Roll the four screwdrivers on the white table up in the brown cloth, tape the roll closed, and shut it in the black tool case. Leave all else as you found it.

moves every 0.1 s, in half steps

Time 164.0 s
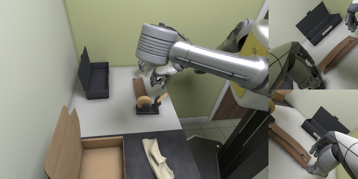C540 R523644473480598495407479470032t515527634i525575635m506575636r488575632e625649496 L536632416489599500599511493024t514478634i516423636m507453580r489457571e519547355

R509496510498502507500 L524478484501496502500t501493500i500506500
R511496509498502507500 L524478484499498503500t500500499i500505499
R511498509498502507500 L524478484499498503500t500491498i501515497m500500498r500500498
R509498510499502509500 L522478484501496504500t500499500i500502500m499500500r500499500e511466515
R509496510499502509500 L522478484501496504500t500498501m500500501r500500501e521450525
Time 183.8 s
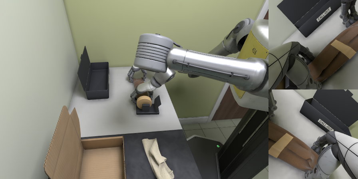C540 R510661466502600500401502489064t512513634i525593636m506593635r488589631e610650485 L516661417501600500600499495066t512489634i525409635m506405635r489410631e518554355

Ri500496500m500495500r500495500 Lt501496500i500505500r500505500
Rt501504500i500495500m500495500r500495500 Lt501496500i500505500m500505500r500505500
Rm500495500r500495500 Lt501496500i500505500m500505500r500505500
Rt501504501i500495500m500495500r500495500 L503502497i500505500m500505500r500505500
Ri500495500m500495500r500495500 Lt501496500i500505500m500505500r500505500
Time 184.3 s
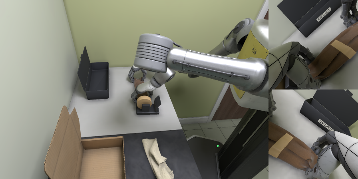C540 R510661466502600500401502489052t513518634i525587636m506585635r488581631e610650485 L516661417501600500600499495054t513483634i525414635m506412635r489418631e518554355

Rt501503500i500495500m500495500r500495500 Lm500504500r500505500
Rt501504500i500495500m500495500r500495500 Lt501496500i500505500m500504500r500505500
Rt501504500i500494500m500495500r500495500 Li500505500m500504500r500505500
Rt501504500m500495500r500495500 Lt501496500m500504500r500505500
Rt501504500i500494500m500495500r500495500 Li500505500m500504500r500505500
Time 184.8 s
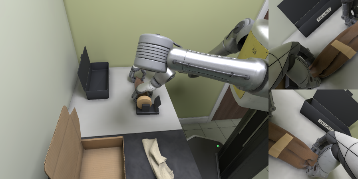C540 R510661466502600500401502489039t514523634i525580636m506577635r488573631e610650485 L516661417501600500600499495045t514478634i525416635m506418635r489426631e518554355

Rt501504500i500494500m500495500r500495500 Lt501497500i500505500m500504500r500505500
Rt501504500i500494500m500495500r500495500 Lt501497500i500505500m500504500r500505500
Rt501504500i500494500m500495500r500495500 Lt501497500i500505500m500504500r500505500
Rt501505500i500494500m500495500r500495500 L503500497t501497501i500506500m500504501r500505500
Ri500493500m500495500r500495500 Lt501497501m500504501r500505500
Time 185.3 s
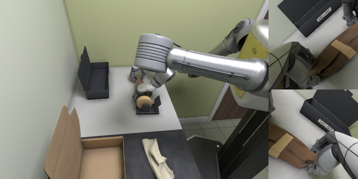C540 R510661466502600500401502489026t515529634i525573636m506570635r488566631e610650485 L516661417501600500600499495036t515474634i525420636m506424635r489433631e518554355

Rt501505500i500493499m500495500r500495500 L502502499t501496500i500506500m500505500r500505500
Rt501505500i500493499m500495500r500495500 Lt501494500i500506500m500506500r500505500
Rt501505500i500494500m500495500r500495500 Lt501494500i500506500m500506500r500505500
R502500499t501505500i500495500m500495500r500495500 L503502497i500507500m500505500r500505500
Rt501505500i500495500m500495500r500495500 Lt501495500i500507500m500506500r500505500
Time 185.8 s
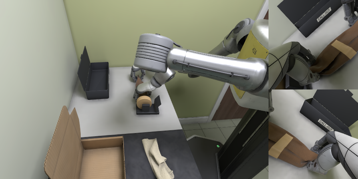C540 R510661466502600500401502489013t516535634i525565636m506563635r488559631e610650485 L516661417501600500600499495023t516468635i525425636m506432636r489440631e518554355

Rt501505500i500493500m500495500r500495500 Lt501495500i499508500m500506500r500505500
R501500497t501506500m500495500r500495500 Lt501494500i499508499m500506500r500505500
Rt501506500i499493500m500494500 Lt501495500i499509499m500506500r500505500
Rt501507499i499492498m500494499 L503500497t501495500i500508499m500506500
Rt501503499i499492498m500493499 Lt501494500m500506500
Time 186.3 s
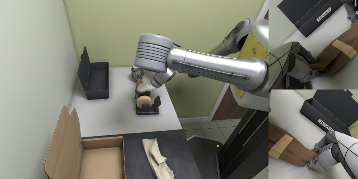C540 R510661466502600500401502489003t516538636i525559637m506557637r488552631e610650485 L516661417501600500600499495007t517461635i525434636m506440636r489448632e518554355

Rt502515495i498490496m500495497 L502502499500498500500t501494500i500506500m500506500
R502500499t503526490i497486494m499492495 Lt501494500i500506500m500506500
Rt504535485i495483492m499490494 Lt501493499i500506499
Rt504534486 Lt501493499i500508499
Rt504533486i493485493 L501502497i499508499
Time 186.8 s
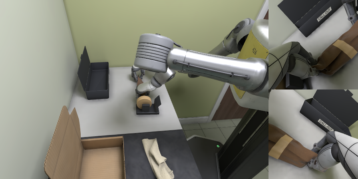C540 R510661466502600500401502489000t517539635i529552635m506557637r488552631e610650485 L517661417501600500600499495000t517457636i526441636m506448636r489449632e518554355

Rt504533486i492487494 Lt501490497i498506498m500503498
Rt504533486 Lt503478492i496512495m500506496
Rt504533486 Lt504468486i495518492m499509495
Rt504532486i495483492 Lt504466485i496520491m499508495
Rt504531486 Lt504467485
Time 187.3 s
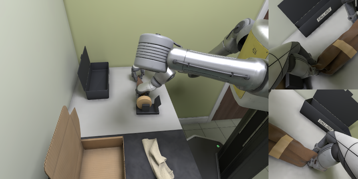C540 R510661466502600500401502489000t517541635i525556636m506558637r488552631e610650485 L517661417501600500600499495000t517455635i524440637m506451635r489449632e518554355

Rt504531486 L501500497t504467485
Rt504531486 Lt504468485
Rt504531486 Lt504469486
Rt504531486 Lt504469486
Rt504531486 Lt504469486
Rt504531486 Lt504469486
R501490497t504531486 L499490498t504469486
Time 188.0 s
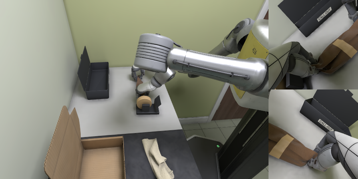C540 R510661466502600500401502489000t517541635i519558636m506557636r488552631e610650485 L517661417501600500600499496000t518453635i528440637m506452634r489449632e518554355

R501470497t504531486 L499472498t504469486
R499454498t504531486 L499456498t504470486
R497450499t504531486 L498452501t504470486
R486446502501500504500t504531486 L486448502501500502500t504470486
R470440505501500508500t504531486 L468442506500500506500t504470486
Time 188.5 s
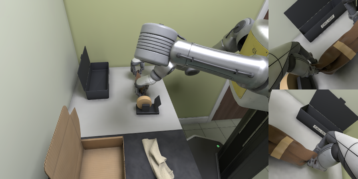C540 R508649467500600501401500489000t517541635i519558636m506556636r488552631e605647487 L514649418500600500600500496000t518452635i528440637m506451634r489449632e518546352

R454436508499500511500t504531486 L454436508499500511500t504470486
R443436512497500511500t504531486 L445436511498500513500t504470486
R435440514498500513500t504531486 L435440514498502513500t504470486
R429448514499500515500t504531486 L427450515498502513500t504470486
R423462516499500515500t504531486 L421462515499500515500t504470486
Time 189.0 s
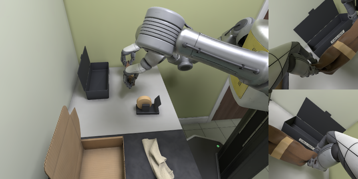C540 R490634471489599499401489489000t517541635i519558636m506557636r488552631e591638488 L496634422489599498599511495000t518452635i528440637m506451634r489449632e520537350

R418476518499500515500t504531486 L417476516499500515500t504470486
R414486519499500517500t504531486 L416486519500500515500t504470486
R414492519499500517500t504531486 L414494519500500515500t504470486
R414496519499502515500t504531486 L414496519500500515500t504470486
R413498517499502515500t504531486 L413498517499500515500t504470486
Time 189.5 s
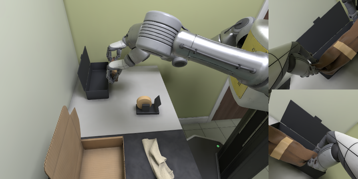C540 R465631476477597496403477490000t517541635i519558636m506557636r488552631e580629486 L471631427477597497597523495000t518452635i528440637m506451634r489449632e520540354

R413498517501500516500t504531486 L413498517499502515500t504470486
R414496519501500516500t504531486 L414498519500502515500t504470486
R414496519499502515500t504531486 L414498519501500516500t504470486
R416498519499502515500t504531486 L413498517501500516500t504470486
R435498514500500515500t504531486 L435498513500500513500t504470486
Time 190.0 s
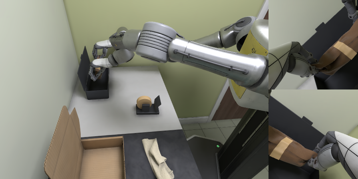C540 R441631481465594495407465490000t517541635i519558636m506557636r488552631e568616481 L447631432465593495593535494000t518452635i528440637m506451634r489449632e520548361

R470498505t504531486 L470498505t504470486
R496496499501502504500t504531486 Lt504470486
Rt504531486 Lt504470486
Rt504531486 Lt503471486i493521491
Rt504531486 Lt503471486
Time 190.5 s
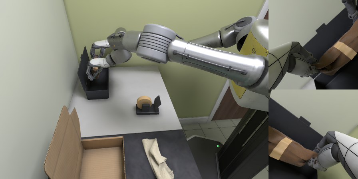C540 R439630481463593496408463491000t517541635i519558636m506557636r488552631e566614480 L445631432463593495593537494000t518452635i529440637m506452634r489449632e521550363

Rt504531486 Lt503471486
R504500499t504531486 L504500501t503473486i490518492
Rt504531486 Lt503474487
Rt504531486 L504498499t503474487
Rt504531486 Lt503475488i490520492
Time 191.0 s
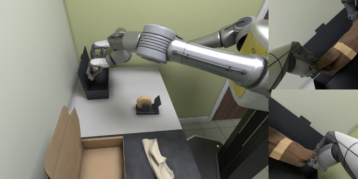C540 R439631481463593496408463491000t517541635i519558636m506557636r488552631e566614480 L445631433463593495593537494000t519448633i531439637m506453633r489449632e521551364

R501498497t504531486 Lt503475488m500504498
Rt504531486 Lt503475488i492522491
Rt504531486 Lt503474487i497526490
Rt504531486 Lt503474487
Rt504531486 Lt503474487
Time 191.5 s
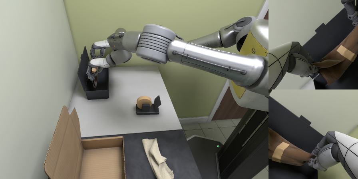C540 R439631481463593496408463491000t517541635i519558636m506557636r488552631e566614480 L445631433463593495593537494000t519449634i519435638m506454633r489449632e521551364

Rt504531486 Lt503474487
Rt504531486 Lt503474487
Rt504531486 Lt503474487
Rt504531486 Lt503474487
Rt504531486 Lt503474487
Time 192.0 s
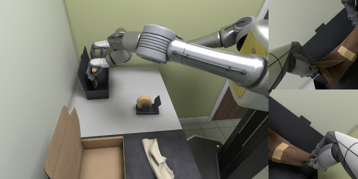C540 R439631481463593496408463491000t517541635i519558636m506557636r488552631e566614480 L445631432463593495593537494000t519449634i519436638m506454633r489449632e521551364

Rt504531486 Lt503474487
Rt504531486 Lt503474487
Rt504531486 Lt503474487
Rt504531486 Lt503474487
Rt504531486 Lt503474487
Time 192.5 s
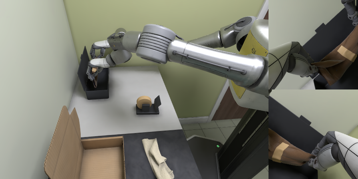C540 R439631481463593496408463491000t517541635i519558636m506557636r488552631e566614480 L445631432463593495593537494000t519449634i519436638m506454633r489449632e521551364

R506506498t504531486 L506506498t503474487
R515524500t504531486 L514528498t503474487
R519540500t504531486 L518544498t503474487
R520548502t504531486 L519550500t503474487
R513546500t504531486 L513546500t503474487
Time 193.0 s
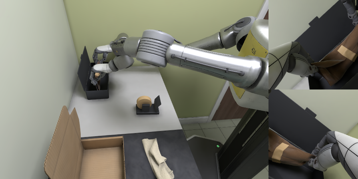C540 R442641482463593496408463491000t517541635i519558636m506557636r488552631e569620480 L448641433463593495593537494000t519449634i519436638m506454633r489449632e521555365

R504544499t504531486 L503544497t503474487
R494540496t504531486 L494540496t503474487
R488540495t504531486 L490540495t503474487
R488536495t504531486 L489538497t503474487
R493530498t504531486 L491532497t503474487
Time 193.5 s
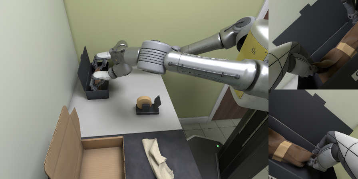C540 R439652482463593496408463491000t517541635i519558636m506557636r488552631e569620477 L445652433463593495593536494000t519449634i519436638m506454633r489449632e521564368

R497528497t504531486 L497528497t503474487
R499526496t504531486 L499526496t503474487
R501520497t504531486 L499522496t503474487
R501508497t504531486 Lt503474487
Rt504531486 Lt503475487
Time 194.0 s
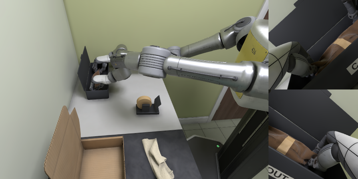C540 R439658482463593496408463491000t517541635i519558636m506557636r488552631e568620475 L444658432463593495593537494000t519448634i519435638m506454632r489449632e522570370

Rt504531486 Lt503474487
Rt504531486 Lt503474487
Rt504531486 Lt503474487
Rt504531486 Lt503474487
R506496498t504531486 L503496497t503474487
R506494498t504531486 Lt503474487
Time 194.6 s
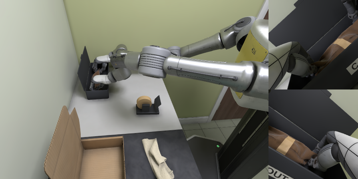C540 R439657482463593496408463491000t517541635i519558636m506557636r488552631e568620475 L445658432463593495593537494000t519448634i519436638m506455632r489449632e522570369

Rt504531486 Lt503474487
Rt504531486 Lt503474487
Rt504531486 Lt503474487
Rt504531486 Lt503474487
Rt504531486 Lt503474487
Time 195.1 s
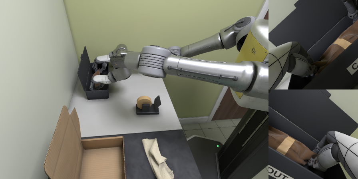C540 R439657482463593496408463491000t517541635i519558636m506557636r488552631e568620476 L445658432463593495593537494000t519448634i519436638m506455632r489449632e522570369

Rt504531486 Lt503474487
Rt504531486 Lt503474487
Rt504531486 Lt503474487
Rt503525489i503483493m500494495r500503500 Lt502481491i503522492m500498500r500496500
Rt500507496i504496497m500505498r500512501 L502496499t499502498i504509496m501486503r500488501
R503496497t498489499i503514499m500515499r500522500 Lt496519501i505493498m501473504r500479501
Rt497484500i501517500m500512499r500519501 Lt496524501i502488498m501473503r500484500
Rt497481501i501520500m500515500r500510499 Lt495528502i502485499r500491499
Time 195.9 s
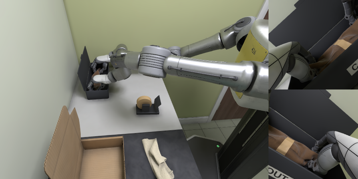C540 R439657482463593496408463491018t516534634i524568635m506569635r488570632e568620475 L445657432463593495593537494013t517461634i524431636m507432636r489431632e522570369

Rt498490501i501509500m500507500r500506499 L503498497t497517500i501492500m499492500r500493499
Rt500497500i500502499 Lt499506500i500498500
Rt500501500r500503500 Lt500499500i500501500
Ri500499500 Li500501500r500498500
hold
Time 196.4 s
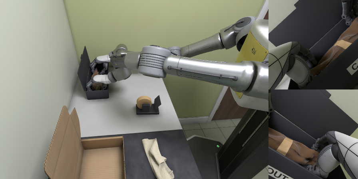C540 R439657482463593496408463491035t514525634i525576635m506576635r488576631e568620475 L445657432463593495593537494034t514474634i525424636m506424636r489424631e522570369

hold
hold
L503496497
R504496499
R506496498 L504496499
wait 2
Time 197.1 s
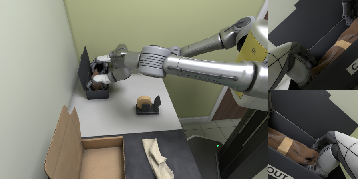C540 R439657482463593496408463491034t514525634i525576635m506576635r488576631e568621476 L445657432463593495593537494034t515474634i525424636m506424636r489424631e522569369

R503496497 L503496497
R503488497 L503490497
R504478499 L503478497
R504472499 L504472499
R503470497 L504470499
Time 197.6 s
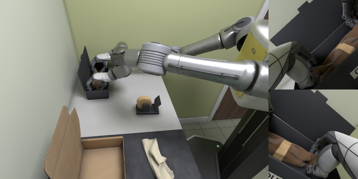C540 R439653482463593496408463491034t514525634i525576635m506576635r488576631e568620477 L445653432463593495593537494034t515474634i525424636m506424636r489424631e521566368

R503464497 L501464497
R503452497 L501454497
R506440498 L506442498
R512430498 L512432498
R523426499 L521428500
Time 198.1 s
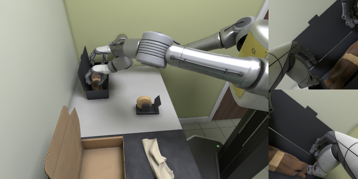C540 R441638482463593496408462491034t514525634i525576635m506576635r488576631e568619479 L446639433463593495593537494034t515474634i525424636m506424636r489424631e521556365

R532430500 L532430500
R526452502 L528452502
R513480500 L512480498
hold
hold
